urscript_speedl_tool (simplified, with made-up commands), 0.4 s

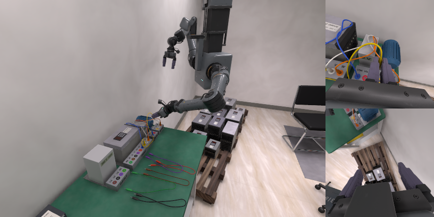R 42 334 1510, -16 98 -8, -74 -7 67, 94. L -85 638 1154, -78 54 32, 34 -6 94, 10. Base. Camera 817, -1 45 90, 100 2 0

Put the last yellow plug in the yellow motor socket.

right: speedl(in_tool([0.000, 0.000, 0.000, 0.00, 0.00, 0.00]), a=5)
right: rq_move(0)
left: speedl(in_tool([-0.155, 0.057, 0.053, -0.06, 0.70, 0.15]), a=5)
left: rq_move(255)
set_base([0.000, 0.000, 0.000])
